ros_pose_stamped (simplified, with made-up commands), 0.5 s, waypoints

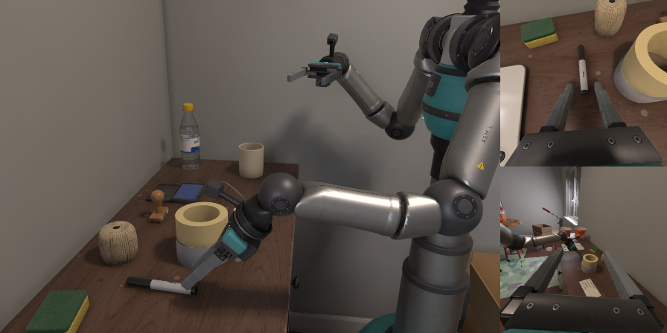R 355 -93 329, 37 92 -7, 93 -37 1, 80. L 539 354 44, 66 -4 -75, -7 -100 -1, 42. Camera 355 935 477, 13 -93 -35, -99 -14 0
right_pose: {position: {x: 0.3548, y: -0.0927, z: 0.3290}, orientation: {x: -0.604, y: -0.412, z: -0.567, w: 0.378}}
right_gripper: {position: 0.0800}
left_pose: {position: {x: 0.5388, y: 0.3540, z: 0.0444}, orientation: {x: 0.934, y: -0.033, z: 0.355, w: 0.009}}
left_gripper: {position: 0.0419}

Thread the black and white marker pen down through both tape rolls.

right_pose: {position: {x: 0.3549, y: -0.0927, z: 0.3289}, orientation: {x: -0.604, y: -0.412, z: -0.567, w: 0.379}}
left_pose: {position: {x: 0.5503, y: 0.3523, z: 0.0164}, orientation: {x: 0.935, y: -0.031, z: 0.354, w: 0.009}}
